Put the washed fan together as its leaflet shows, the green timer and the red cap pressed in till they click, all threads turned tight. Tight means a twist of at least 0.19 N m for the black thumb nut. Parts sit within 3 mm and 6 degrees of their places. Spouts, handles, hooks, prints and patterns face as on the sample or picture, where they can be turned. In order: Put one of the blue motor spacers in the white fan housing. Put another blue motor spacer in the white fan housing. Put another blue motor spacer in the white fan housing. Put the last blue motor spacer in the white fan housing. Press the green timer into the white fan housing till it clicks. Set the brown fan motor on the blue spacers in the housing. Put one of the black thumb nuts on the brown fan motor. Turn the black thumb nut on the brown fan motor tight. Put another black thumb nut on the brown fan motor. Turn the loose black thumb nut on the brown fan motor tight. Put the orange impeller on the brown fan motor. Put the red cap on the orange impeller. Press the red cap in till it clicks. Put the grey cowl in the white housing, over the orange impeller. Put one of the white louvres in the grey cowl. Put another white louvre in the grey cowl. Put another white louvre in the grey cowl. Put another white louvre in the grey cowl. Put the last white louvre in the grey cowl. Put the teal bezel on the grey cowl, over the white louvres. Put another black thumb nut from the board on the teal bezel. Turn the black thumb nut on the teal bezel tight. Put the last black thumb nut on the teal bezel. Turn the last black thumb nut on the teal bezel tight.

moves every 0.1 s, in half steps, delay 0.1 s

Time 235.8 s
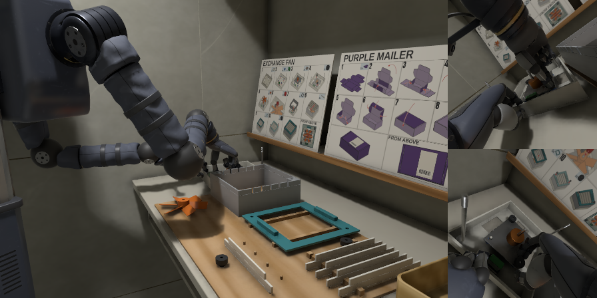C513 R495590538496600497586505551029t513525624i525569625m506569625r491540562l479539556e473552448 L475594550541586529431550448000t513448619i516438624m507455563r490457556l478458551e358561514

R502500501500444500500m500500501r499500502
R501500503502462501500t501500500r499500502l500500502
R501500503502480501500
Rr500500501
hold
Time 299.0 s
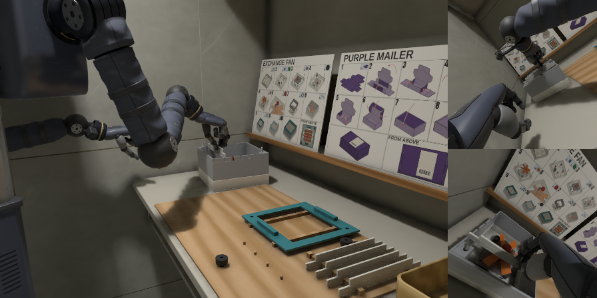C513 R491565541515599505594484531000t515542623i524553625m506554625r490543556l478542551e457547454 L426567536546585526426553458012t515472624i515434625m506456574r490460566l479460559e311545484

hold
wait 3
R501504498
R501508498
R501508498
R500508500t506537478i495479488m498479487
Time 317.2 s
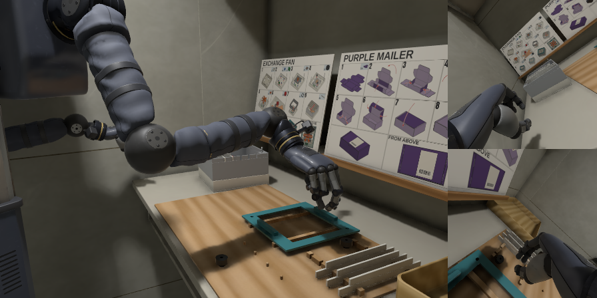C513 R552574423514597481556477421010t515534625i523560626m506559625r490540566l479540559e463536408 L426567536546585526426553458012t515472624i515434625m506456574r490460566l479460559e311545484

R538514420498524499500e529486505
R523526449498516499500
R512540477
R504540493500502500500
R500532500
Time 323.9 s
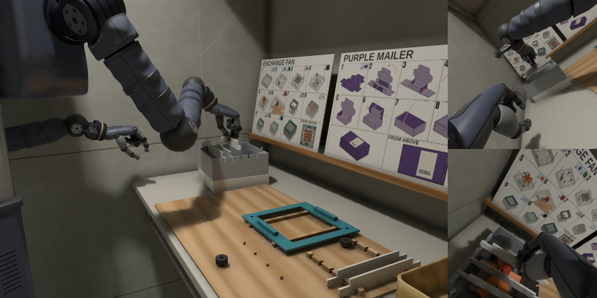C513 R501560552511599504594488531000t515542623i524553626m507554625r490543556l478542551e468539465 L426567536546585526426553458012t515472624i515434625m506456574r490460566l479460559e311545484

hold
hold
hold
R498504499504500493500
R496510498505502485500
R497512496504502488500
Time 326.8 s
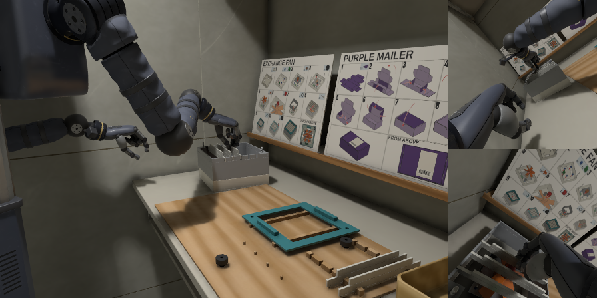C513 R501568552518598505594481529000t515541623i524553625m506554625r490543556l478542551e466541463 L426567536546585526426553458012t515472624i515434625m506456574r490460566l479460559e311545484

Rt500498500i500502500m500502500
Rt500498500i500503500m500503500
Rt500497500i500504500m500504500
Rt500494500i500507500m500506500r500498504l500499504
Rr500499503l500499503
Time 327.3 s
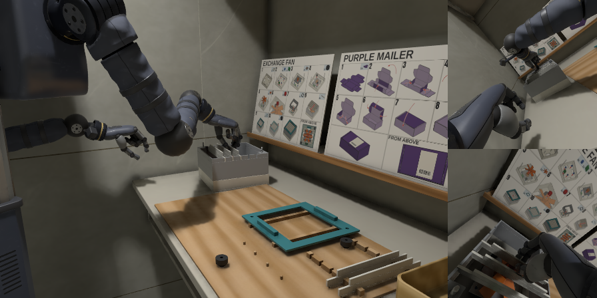C513 R501568552518598505594481529005t515537624i524557626m506558625r490543556l478542551e465541463 L426567536546585526426553458012t515472624i515434625m506456574r490460566l479460559e311545484

Ri500503500m500503500r500498507l501498506
Rt500496501r500500504l500499503
Rr500500504
R498498499t500496501r500500502l500500502
R498484499t500495501r500500502
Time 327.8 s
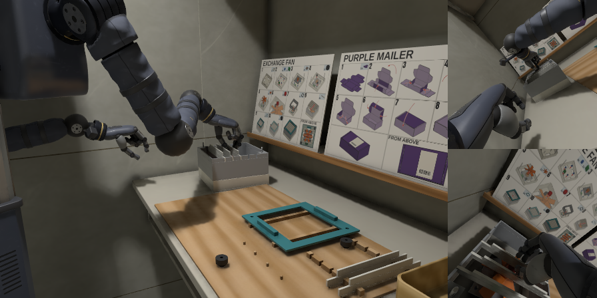C513 R502568552518598505594481529012t515534624i524561626m506562625r490541563l478540556e466541463 L426567536546585526426553458012t515472624i515434625m506456574r490460566l479460559e311545484

R499466497t500498501i500499500r500499503l501499503
R502454492t500505499i499497499m500497499r500499501e514492503
R508454479500504500500t501514496i499494498m500494498r500500498l501500499e517492497
R521474454500514500500t500502500i500499500m500498500r500500501l500500501e512500477
R532498427500522500500t500503499i500498500m500499500r500500501l500501500e507506454
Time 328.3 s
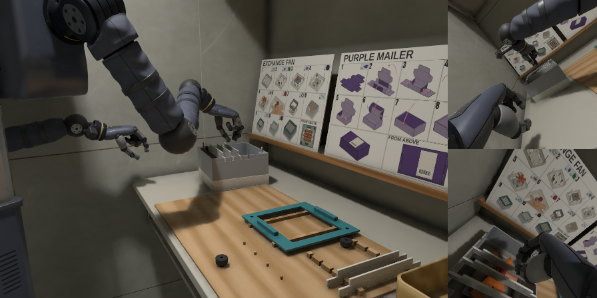C513 R503558549518598505595481526003t516539623i523557624m506558624r490541564l479539558e468540463 L425567536546585526426553458012t515472624i515434625m506456574r490460566l479460559e311545484

R540512403501526498500t499494502i500502501m500502501l500500501
R545512388501530498500
R546514382498532499500
R548514383498532499500
R548514383499532497500e503496423
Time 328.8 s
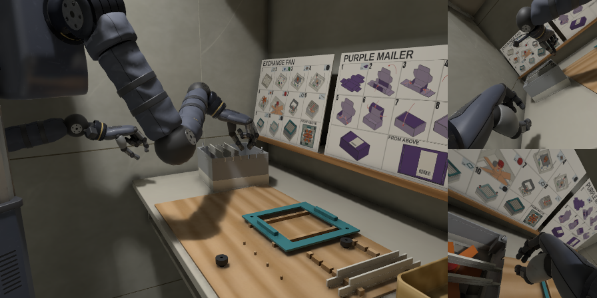C513 R514561520520598500598480500009t515535624i523559625m506559625r490540566l479539559e469542445 L426567536546585526426553458012t515472624i515434625m506456574r490460566l479460559e311545484

R547514385499532497500e503492423
R547516385498532499500e497490429
R548514383498532499500e493490434
R548514383498532499500e491488437
R547514385498532499500e489486441
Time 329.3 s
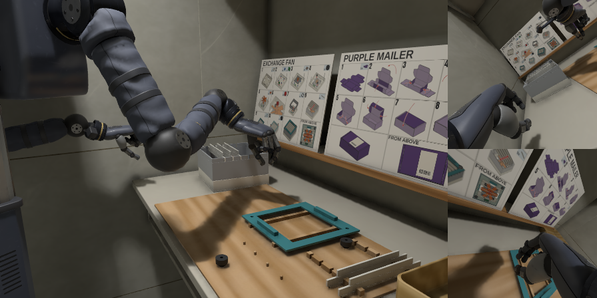C513 R528565487520598494593479470009t515534624i523559625m506559625r490540566l479539559e468540425 L426567536546585526426553458012t515472624i515434625m506456574r490460566l479460559e311545484

R547514385498532499500e489486445
R548514383499532497500e488486452
R548514383499532497500e490486457
R548514383498532499500e493486465
R547514385498532499500e496488471
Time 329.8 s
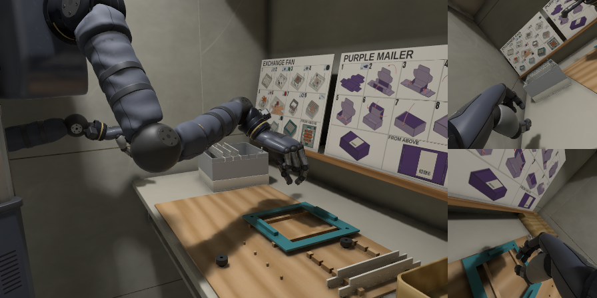C513 R541569454518598488580478444009t515534624i523559625m506559625r490540566l479539559e465536410 L426567536546585526426553458012t515472624i515434625m506456574r490460566l479460559e311545484

R547514385498532499500e498488477
R548514383498532499500e503488481
R549514384498532499500e509486487
R548514383498532499500e515486492
R546514386496530498500e520486496
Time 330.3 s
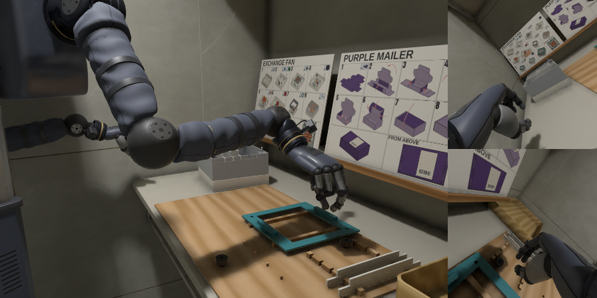C513 R554573422514597482559478422009t515534624i523559625m506559625r490540566l479539559e465533404 L426567536546585526426553458012t515472624i515434625m506456574r490460566l479460559e311545484

R543512396496528498500e525486499
R537512413498524499500e527486505
R524524443498516499500e520492510
R512540472498508499500
R504542491
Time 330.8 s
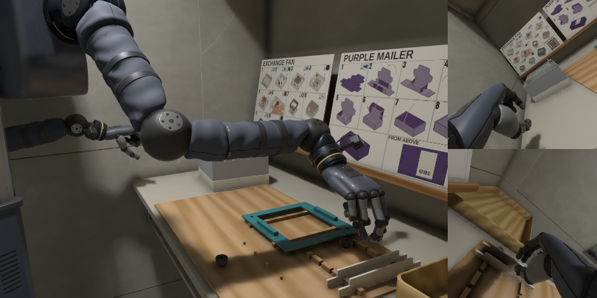C513 R563579398510597478541476412010t515534624i523559625m506559625r490540566l479539559e471529404 L426567536546585526426553458012t515472624i515434625m506456574r490460566l479460559e311545484

R500534500
R499518502
hold
hold
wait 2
R500510500
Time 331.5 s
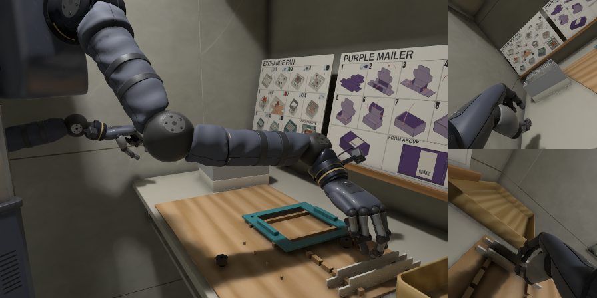C513 R564585398510597478540476412010t515534624i523559625m506559625r490540566l479539559e472530407 L426567536546585526426553458012t515472624i515434625m506456574r490460566l479460559e311545484

R497522501
R499524502
R500522500501502498500
R500512500
R499504502500500500500
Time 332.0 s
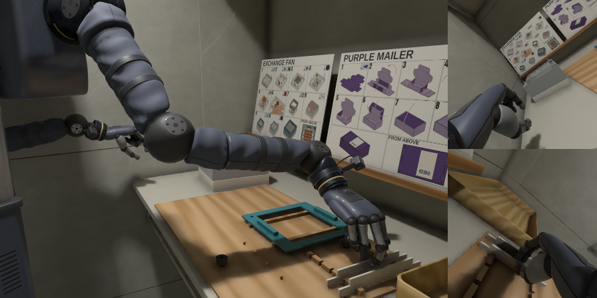C513 R564590398510597478540476412010t515534624i523559625m506559625r490540566l479539559e472532409 L426567536546585526426553458012t515472624i515434625m506456574r490460566l479460559e311545484

hold
R500498500t500505500i500496500m500496500
Rt500506500m500495500
Ri500495500
Rt500505500i500495500m500495500
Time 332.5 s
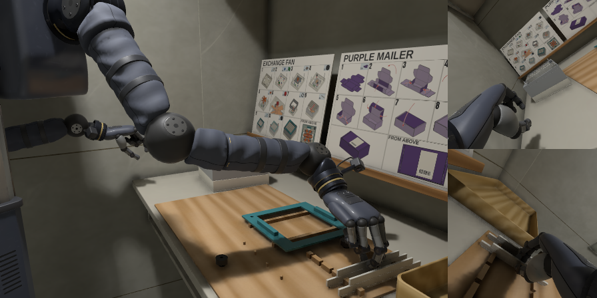C513 R563590398510597478540476412004t515537625i523556625m506557625r490540566l479539559e472532409 L426567536546585526426553458012t515472624i515434625m506456574r490460566l479460559e311545484

Rt500502500i500499500m500499500
Rt503522491i498490496m499490495r500500499l500500499
Rt506540476i496481490m498482488r500500497l501500497
Rt509550463i494474485m497475483
Ri495474485r500500497
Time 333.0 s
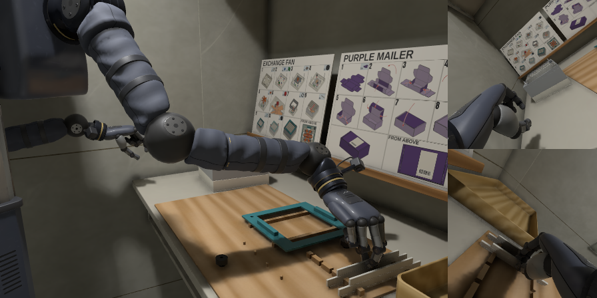C513 R563590398510597478540476412000t515541624i523554625m506554625r490540565l479539558e472532409 L426567536546585526426553458012t515472624i515434625m506456574r490460566l479460559e311545484

Rt510548465i497473485r500500497l501500498
Rm497475483l500500498
Rr500500497l500500498
Ri494474485r500500497l500500498
hold
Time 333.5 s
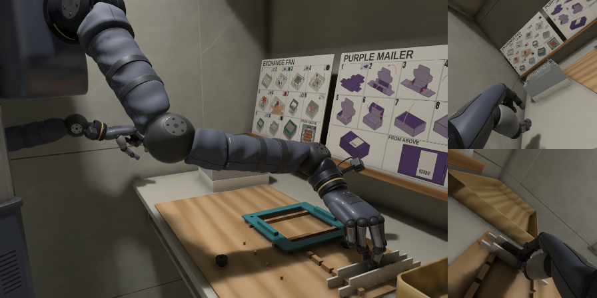C513 R563590398510597478540476412000t515542624i523554625m507554625r490540560l479539554e472532409 L426567536546585526426553458012t515472624i515434625m506456574r490460566l479460559e311545484

Rt508547465r500501497l500501498
R500498500
R500484500
R500466500
R498440499r499501499l500501499
R498416499e500482469
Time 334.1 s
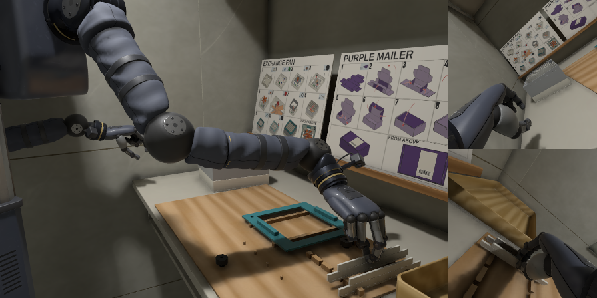C513 R564587398510597478540476412000t515542624i524554625m507554625r490541557l479540552e472531408 L426567536546585526426553458012t515472624i515434625m506456574r490460566l479460559e311545484

R498394504500498500500e504476466
R496386512500496500500e506474470
R487400536502492501500t508547466r500501499l500501500
R478426563501484503500
R468460591501476503500
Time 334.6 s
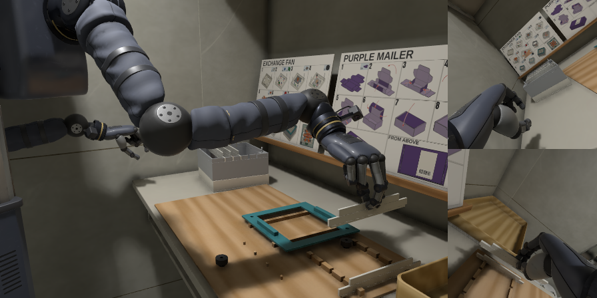C513 R562560402511597479543476413000t515542624i524554625m507554625r490542556l478541551e472526400 L426567536546585526426553458012t515472624i515434625m506456574r490460566l479460559e311545484

R460484610502470501500e490512506
R456496619504468502500e493512510
R455500621503468504500e498512517
R457502622503468504500e504514524
R459502622504468502500e508514529
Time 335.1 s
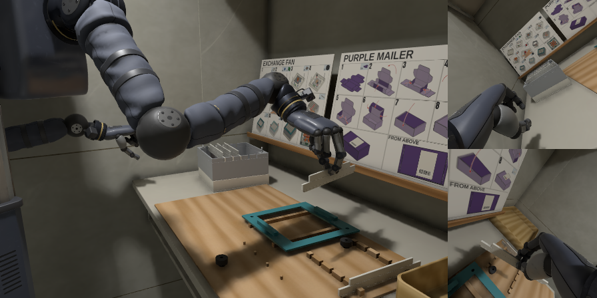C513 R551554431515598484565478428000t515542624i524554625m507554625r490543556l478542551e471528402 L426567536546585526426553458012t515472624i515434625m506456574r490460566l479460559e311545484

R459502622504466502500e512514533
R457502622503466504500e514514538
R457500622503468504500e517514547
R457500622503468504500
R457500622501466503500
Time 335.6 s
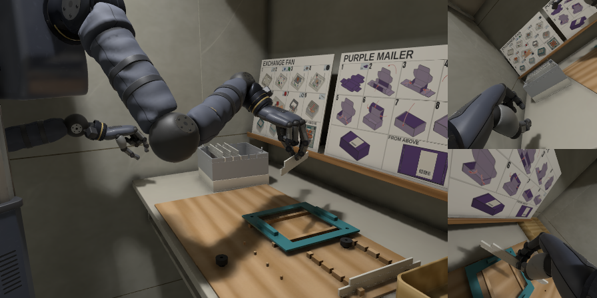C513 R540554465517598490585481451000t515542624i524554625m507554625r490543556l478542551e474532412 L426567536546585526426553458012t515472624i515434625m506456574r490460566l479460559e311545484

R457500622502466501500
R458500620504468502500
R458500620503468504500e510510570
R458500620502466505500e509506572
R460500621501466503500e505506574
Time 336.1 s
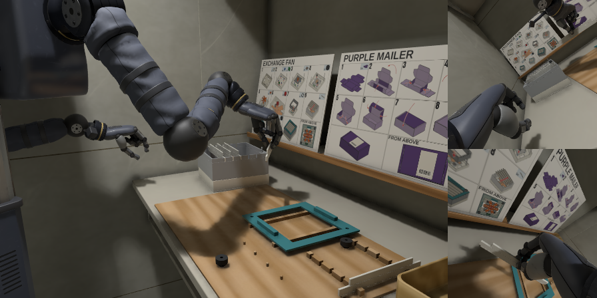C513 R528554499517599496596483479000t515542624i524554625m507554625r490543556l478542551e477536431 L426567536546585526426553458012t515472624i515434625m506456574r490460566l479460559e311545484

R458500620501468503500e499504578
R458500620501468503500e496500579
R458500620501466503500e494496578
R459500618503468504500e493494577
R461500608503470504500
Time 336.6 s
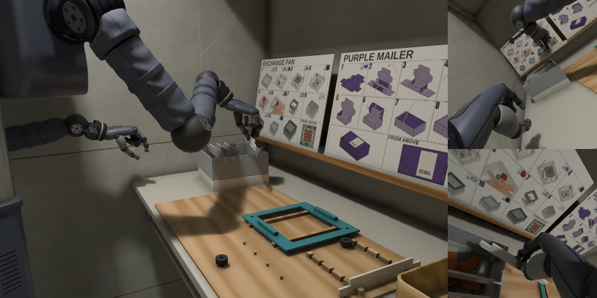C513 R516554532515599501598485511000t515542624i524554625m507554625r490543556l478542551e477536453 L426567536546585526426553458012t515472624i515434625m506456574r490460566l479460559e311545484

R466502595501474503500
R477512564499482502500
R487522534502490501500
R496530512502496501500i493473484m497474482
R500532500
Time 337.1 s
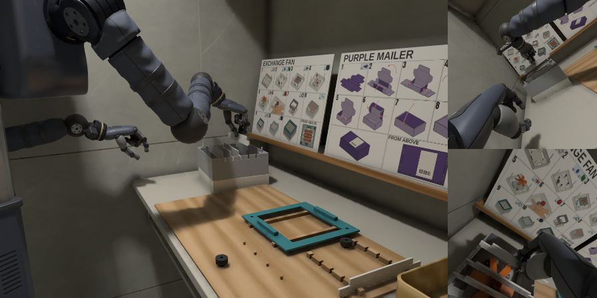C513 R508557554512599504594487530000t515542624i524554625m507554625r490543556l478542551e475535467 L425567536546585526426553458012t515472624i515434625m506456574r490460566l479460559e311545484

R501520498
hold
hold
hold
hold
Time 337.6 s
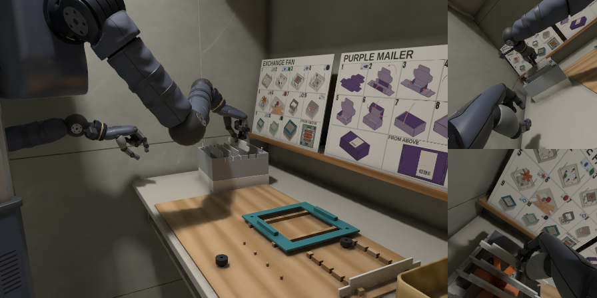C513 R508561555512599504594488531000t515542624i524554625m506554625r490543556l478542551e474536466 L426567536546585526426553458012t515472624i515434625m506456574r490460566l479460559e311545484

R498504499504502493500
R496508498505502485500
R496512498504502488500
R498510499t508546467
R500508500
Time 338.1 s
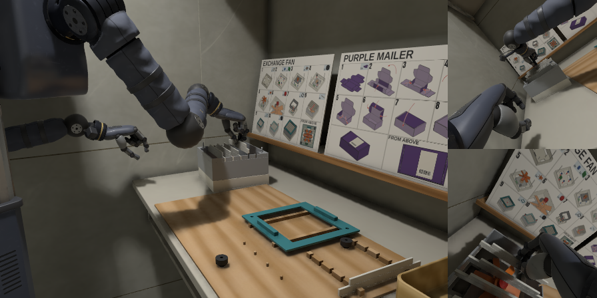C513 R508563554519598506594480529000t515542624i524554625m506554625r490543556l478542551e472537464 L426567536546585526426553458012t515472624i515434625m506456574r490460566l479460559e311545484

R500504500
hold
hold
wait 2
R500500500499500502500
R500502500
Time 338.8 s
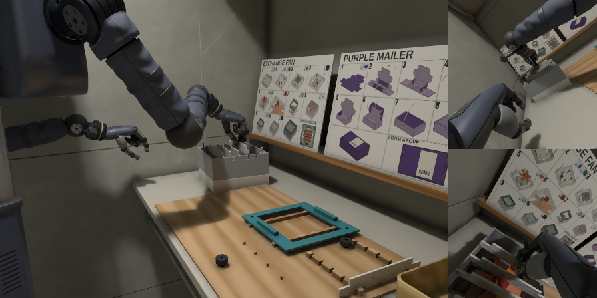C513 R508564554519598506594480529000t515542624i524554625m506554625r490543556l478542551e472537464 L426567536546585526426553458012t515472624i515434625m506456574r490460566l479460559e311545484

R500504500
R500508500
R500508500
hold
hold
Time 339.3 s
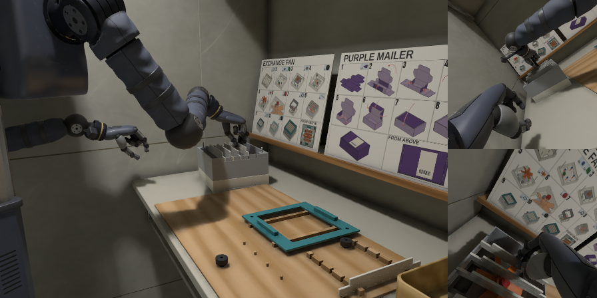C513 R508565554518598506594481529000t515542624i524554625m506554625r490543556l478542551e472537464 L426567536546585526426553458012t515472624i515434625m506456574r490460566l479460559e311545484

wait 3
R500504500
R500508500503500499500
R497510501
R498508499t506537478i495479488m498480487
R500506500t501514495i498492497m499493497
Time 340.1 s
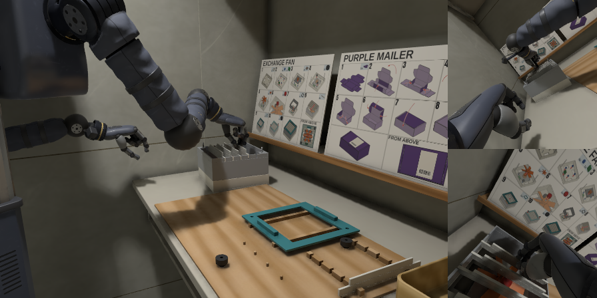C513 R508567554519598507594480529000t515542624i524554625m506554625r490543556l478542551e471538464 L426567536546585526426553458012t515472624i515434625m506456574r490460566l479460559e311545484

R500504500t500499500i500501500m500501500
R500502500t500498500i500502500m500502500
Rt500498499i500504500m500503500
Rt500497499i500504500m500504500
Rt500492500i500507500m500508500r500500503l501498503
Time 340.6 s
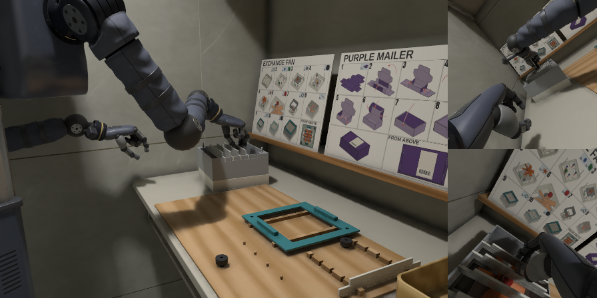C513 R508568554519598507594480529003t515538624i523557625m506557625r490543556l478542551e471538463 L426567536546585526426553458012t515472624i515434625m506456574r490460566l479460559e311545484

Rt500493500i500504500m500505500r500499504l500499503
R500500500t500495501m500502500r500498507l500499504
Rr500499504l500499502
Rt500495502r500500504l501498504
R498498499r500500502l501499504
